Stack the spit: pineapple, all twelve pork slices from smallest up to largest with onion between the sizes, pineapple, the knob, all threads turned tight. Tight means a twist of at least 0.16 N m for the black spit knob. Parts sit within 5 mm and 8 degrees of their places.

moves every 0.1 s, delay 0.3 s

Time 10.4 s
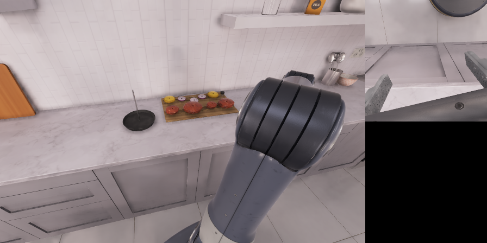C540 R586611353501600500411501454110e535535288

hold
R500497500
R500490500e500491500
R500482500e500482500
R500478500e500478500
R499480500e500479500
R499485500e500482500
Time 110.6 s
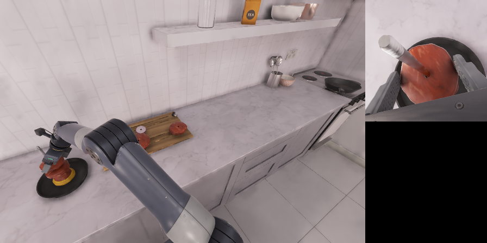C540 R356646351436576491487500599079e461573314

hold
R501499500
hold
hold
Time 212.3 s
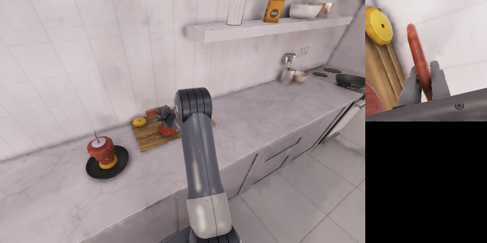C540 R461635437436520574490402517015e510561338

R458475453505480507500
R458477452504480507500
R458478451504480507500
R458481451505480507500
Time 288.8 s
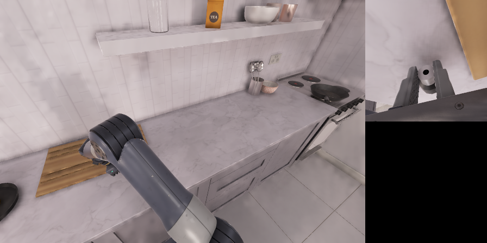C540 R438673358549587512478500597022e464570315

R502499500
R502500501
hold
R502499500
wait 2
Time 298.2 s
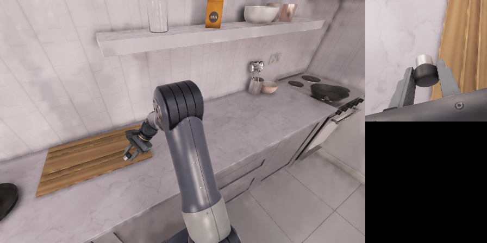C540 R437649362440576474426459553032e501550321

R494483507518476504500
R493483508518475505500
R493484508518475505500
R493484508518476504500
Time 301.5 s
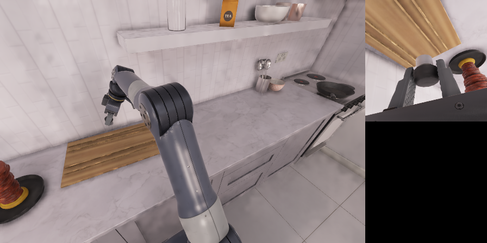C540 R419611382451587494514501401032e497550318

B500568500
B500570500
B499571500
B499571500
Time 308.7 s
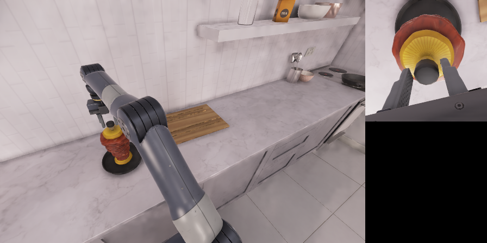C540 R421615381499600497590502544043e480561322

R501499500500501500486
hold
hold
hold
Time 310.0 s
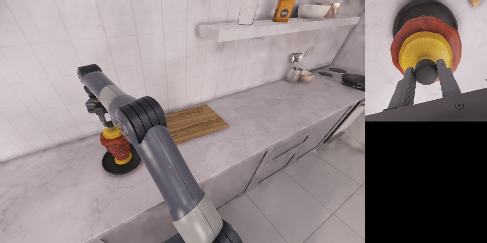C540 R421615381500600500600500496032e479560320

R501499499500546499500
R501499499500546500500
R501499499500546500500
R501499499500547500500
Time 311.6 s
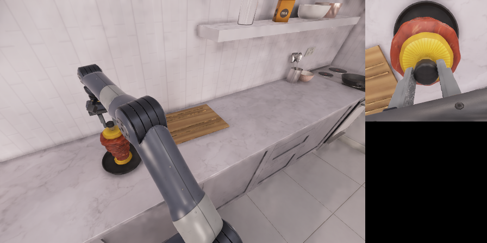C540 R421616381500600500405500469032e479560320

R501499499500546499500
R501499499500547499500
R501499499500546499500
R501499499500545499500
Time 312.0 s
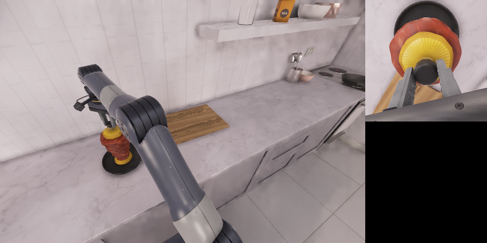C540 R421616381500600500407500536032e480560320

R501499499500546500500
R501499499500546500500
R501499499500546500500
R502499499500546500500
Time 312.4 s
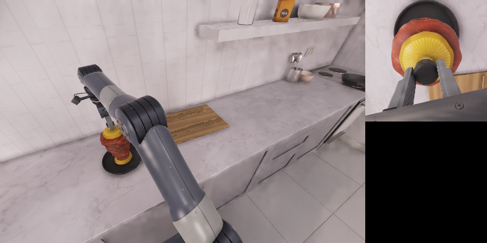C540 R421616381500600500452499588032e480560320

R502499499500546500500
R502499499500542499510
R502499499500524499509
hold
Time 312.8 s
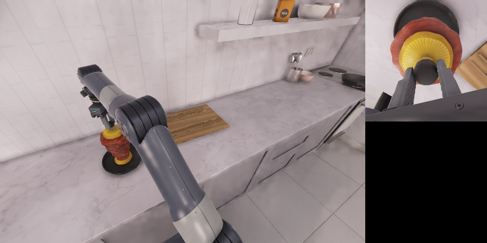C540 R421616381500600501519499598032e480560320

hold
hold
hold
R501499499500477500500
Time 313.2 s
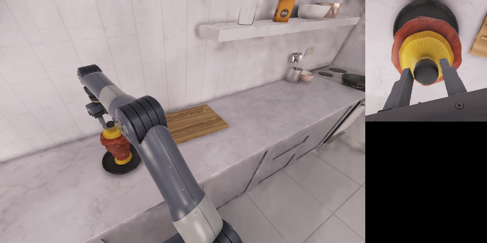C540 R421616381500600501556499583041e480560320

R501499499500454500500
R501499499500446501500
R502499500500445501500
R502499500500444500500
R501499499500444500500
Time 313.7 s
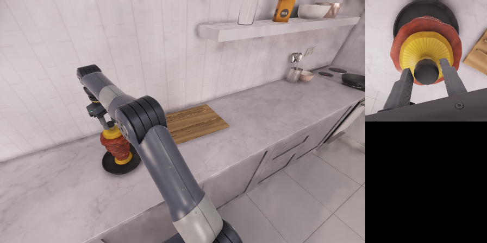C540 R421616381501600501525499597041e479560320

R501499499499446500500
R502499499499445500500
R502500500500444500500
R501499499500445501500
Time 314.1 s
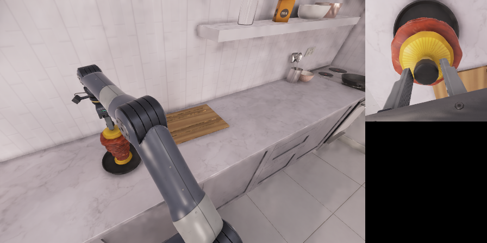C540 R421616381500600501444499583041e480560320

R501499499500445500500
R502499500500445500500
R501499499499445500500
R501499499499446500500
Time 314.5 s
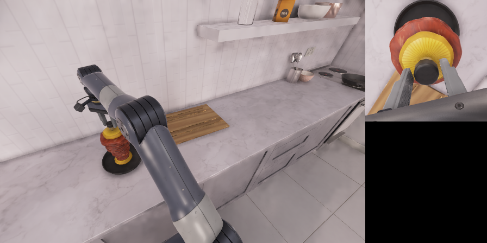C540 R421616381500600501401500515041e480560320

R501499499500444500500
R502499499500445501500
R502499499500444501500
R502499500500445500500
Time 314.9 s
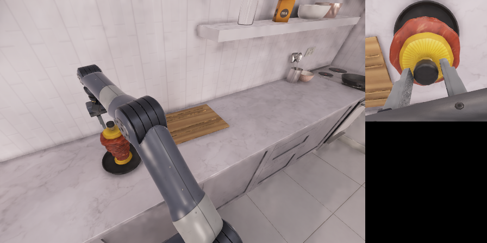C540 R421616381500600500422501437041e479560320

R501499500500445500500
R501499499500445500500
R502499499500446500500
R502499499500445500500
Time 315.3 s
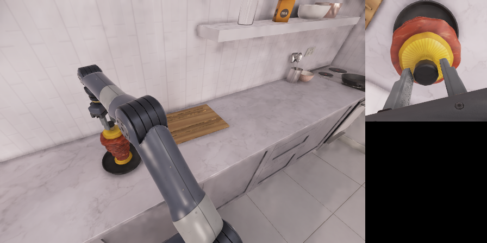C540 R421616381500600501495501400041e480560320

R501499500500445500500
R501499500500445500500
R501499499500445500500
R502499499499445500500
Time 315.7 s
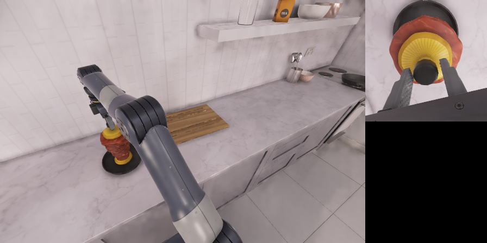C540 R421616381500600501571500429041e480560320

R502499499499445501500
R501499500500449501500
R501498499500468500500
R501499499500488500500
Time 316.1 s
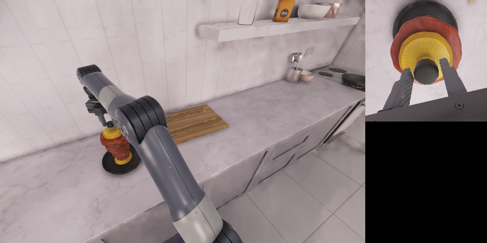C540 R421616381501600501600499505041e479560320

hold
hold
R502499499500501500488
hold
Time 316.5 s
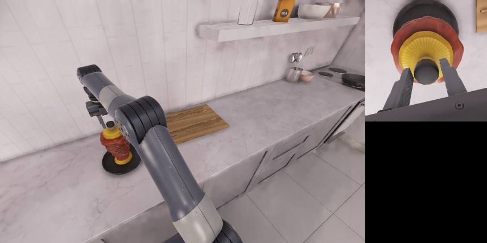C540 R421616381500600500586499552041e479560320

hold
hold
hold
hold
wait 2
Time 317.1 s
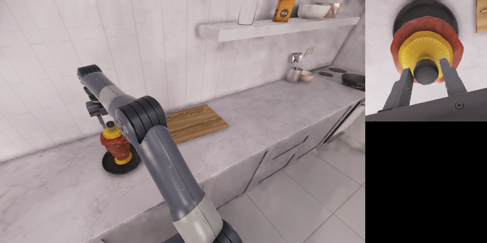C540 R421616381500600500586499551037e480560320

R501499500500503500495
R501499500500519500500
R501499500501536500500
R501499500501544500500
R501499500501546500500
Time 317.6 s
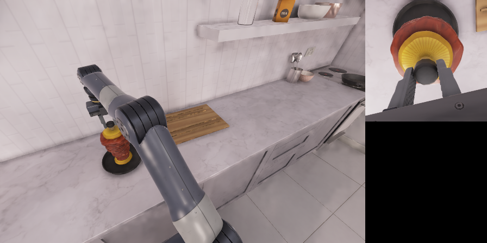C540 R421616381500600500589499546032e479560320

R502499500500546500500
R502499500500546500500
R502499499501546500500
R502499499501546499500
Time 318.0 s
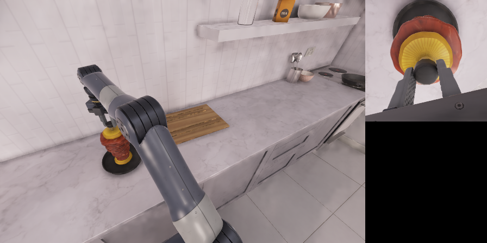C540 R421616381500600500598500482032e479560320

R502499499500546499500
R502499499500546500500
R502499499500545500500
R502499499500545500500
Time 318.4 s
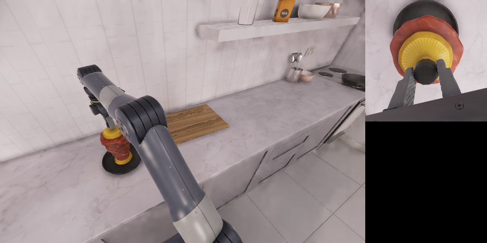C540 R421616381500600501564501423032e480560320

R502499499500546500500
R502499499500546500500
R502499499500546500500
R502499499500546500500
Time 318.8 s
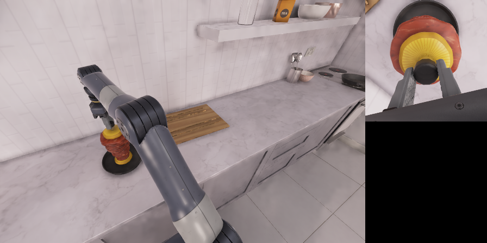C540 R421616381500600501500501400032e480560320

R502499499500546500500
R501499499500546500500
R501499499500546499500
R501499499500545499500
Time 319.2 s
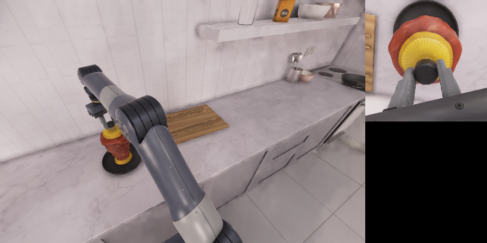C540 R421616381500600501436500423032e480560320

R501499499501547500500
R501499499501545500500
R501499499500545500500
R501499499500546500500
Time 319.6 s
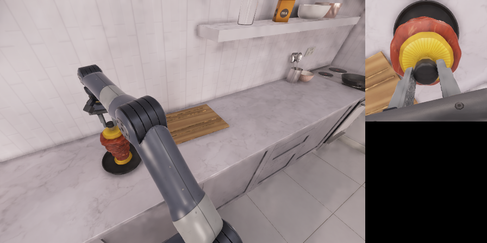C540 R421616381500600500401500483032e479560320

R501499499500545500500
R501499499500546500500
R501499499500547500500
R501499500500546500500
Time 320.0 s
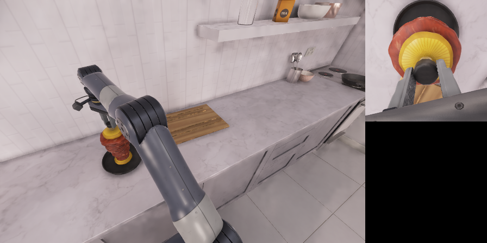C540 R421616381500600501413499549032e480560320

R501499500500546500500
R501499500500546500500
R501499500500546500500
R501499500500546500500
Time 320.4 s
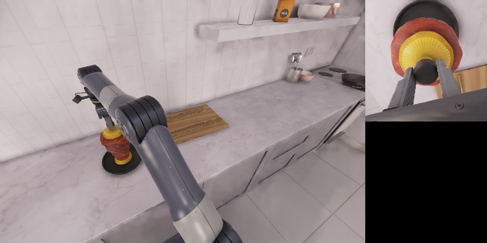C540 R421616381500600501465499594032e480560320

R501499500501548500500
R501499500501537500510
R501499500500517500509
hold
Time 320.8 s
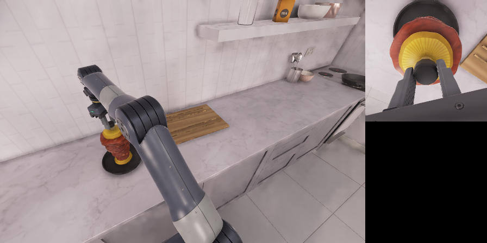C540 R421616381500600501534499594032e480560320

R502499499
hold
hold
hold
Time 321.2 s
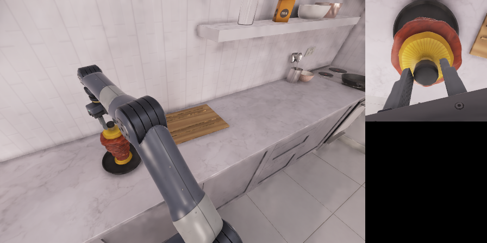C540 R421616381500600501556499583041e479560320

R501499499500477500500
R501499499500454500500
R502500499500446500500
R502499500500445500500
R502499500500445500500
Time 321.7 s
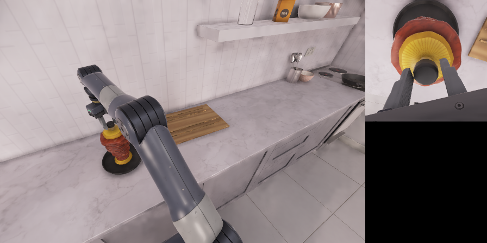C540 R421616381500600501543499590041e480560320

R501499499499446500500
R501499499499444500500
R501499500500445500500
R502499499500445500500
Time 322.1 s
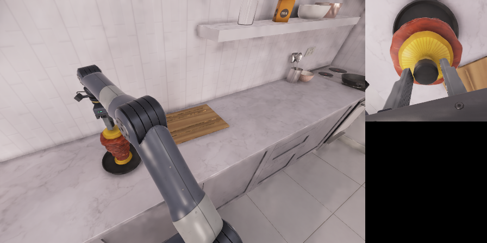C540 R421616381501600501464499593041e480560320

R502499499499445500500
R502499499499444500500
R501499500500446500500
R501499499500445501500
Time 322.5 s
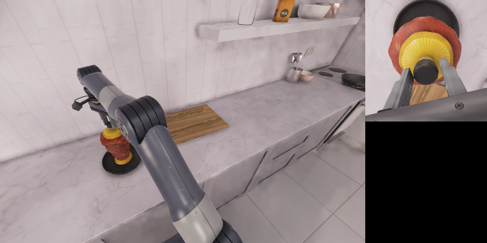C540 R421616381501600501407500536041e480560320

R501499499500445500500
R502499499500445500500
R501499499499446500500
R502499500499445500500
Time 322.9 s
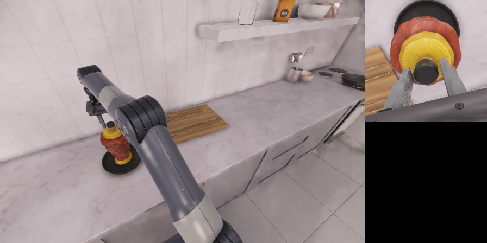C540 R421616381500600501411501454041e480560320

R502499500500445500500
R502499499500445500500
R501499499500445500500
R501499499500445500500
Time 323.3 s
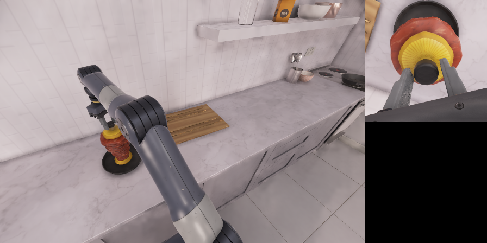C540 R421616381500600501475501403041e480560320

R501499499500446500500
R501499499500446500500
R501499500500444500500
R502499500500444500500
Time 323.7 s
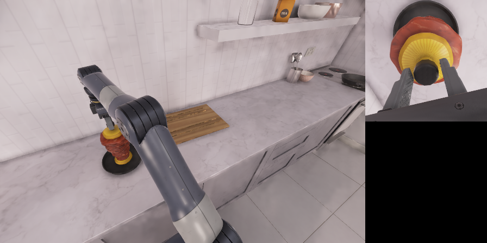C540 R421616381500600501555501417041e480560320

R502499499500445500500
R502499499499445500500
R501499499499449500500
R501500500500467500500
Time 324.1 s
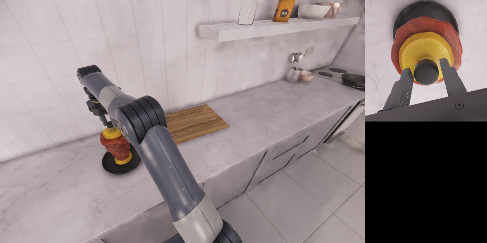C540 R421616381500600501599500484041e480560320

hold
hold
hold
R502499499500500501488
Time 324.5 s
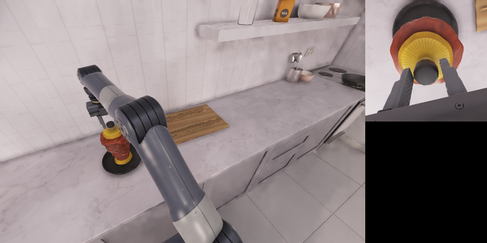C540 R421616381501600501586499551041e479560320

hold
R502498499500500500500
hold
R502498500500511500500
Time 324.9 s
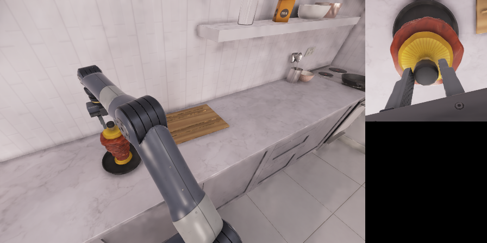C540 R421616381500600501586500552034e480560320

R502499500500529500495
R502499500500541500500
R502499500501546500500
R502499500501546500500
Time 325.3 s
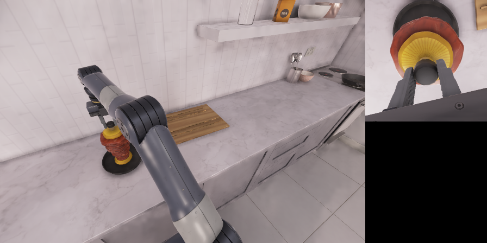C540 R421616381500600501591500541032e480560320

R502499500500546500500
R502499500500546500500
R502499499501546500500
R502499499501546500500
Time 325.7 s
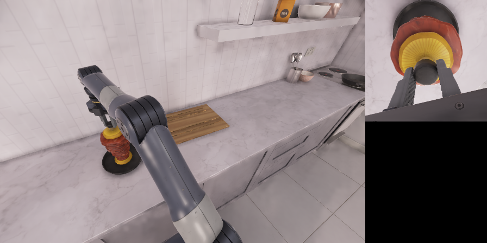C540 R421616381500600501597500474032e480560320

R502499499500546500500
R502499499500546500500
R502499499500546500500
R502499499500546500500
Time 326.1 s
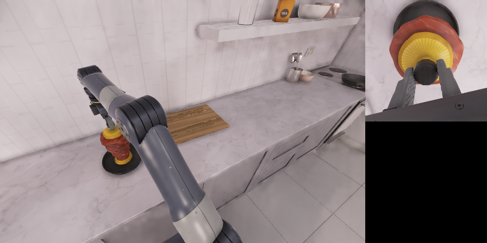C540 R421616381500600501557501418032e480560320

R502499499501546500500
R502499499501546500500
R502499499501546500500
R501499499500545500500
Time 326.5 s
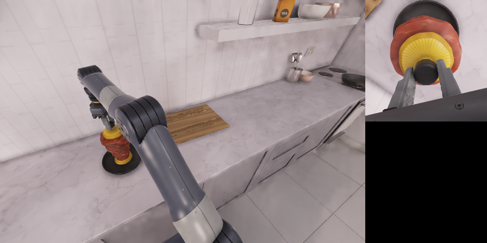C540 R421616381500600501491501400032e480560320

R501499499500545500500
R501499499500546500500
R501499499500546500500
R501499499500545500500
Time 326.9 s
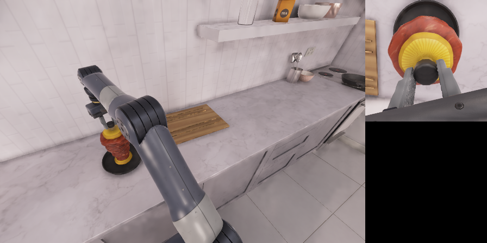C540 R421616381500600501429501429032e480560320

R501499499500546500500
R501499499501546500500
R501499499501546500500
R501499499500546500500
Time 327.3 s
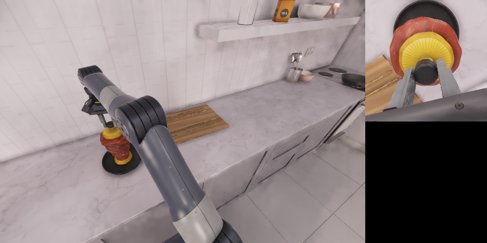C540 R421616381500600501400500491032e480560320

R501499499500546500500
R501499499500546500500
R501499499500546500500
R501499499500545500500
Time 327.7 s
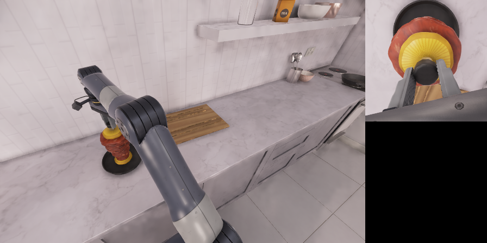C540 R421616381500600501418499557032e480560320

R501499499500546500500
R501499499501546500500
R501499499501546500500
R501499500501546500500
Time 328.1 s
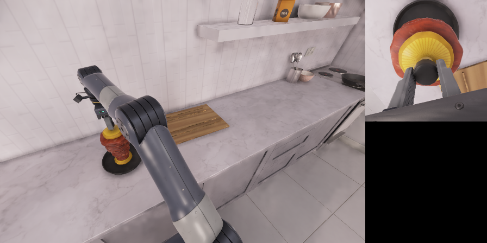C540 R421617381500600501473499596032e480560320

R501499500501543500510
R501499500501527500509
hold
R501499499500501500500
